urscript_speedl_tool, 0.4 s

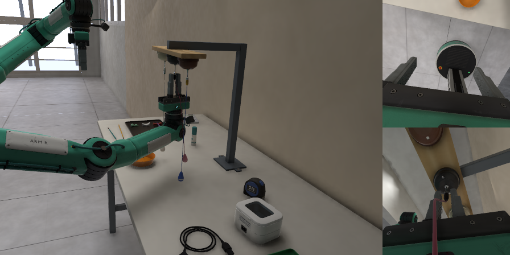R -51 165 1065, -2 -100 0, 85 -2 53, 17. L -404 148 1128, 0 100 0, 39 0 -92, 110. Camera 548, 2 32 95, 100 -5 0

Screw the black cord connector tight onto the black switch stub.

speedl(in_tool([0.000, 0.001, 0.000, 0.00, 0.01, 0.61]), a=5) # right
rq_move(254) # right
speedl(in_tool([0.000, 0.000, 0.000, 0.00, 0.00, 0.00]), a=5) # left
rq_move(0) # left
